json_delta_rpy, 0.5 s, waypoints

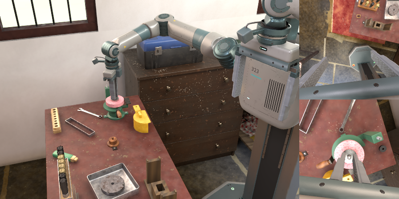R 413 -671 124, 0 0 -100, -81 -59 0, 21. L 501 202 546, 0 0 -100, 0 -100 0, 128. Base. Camera 1123 571 972, -51 -68 -52, -79 61 -1

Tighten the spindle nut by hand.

{"right": {"position": {"x": 0.3, "y": 0.5, "z": -0.1}, "rotation": {"roll": 0.1, "pitch": 0.1, "yaw": -0.9}, "grip": 0.00}, "left": {"position": {"x": -0.1, "y": 0.0, "z": 0.1}, "rotation": {"roll": -0.1, "pitch": -0.1, "yaw": 0.0}}}
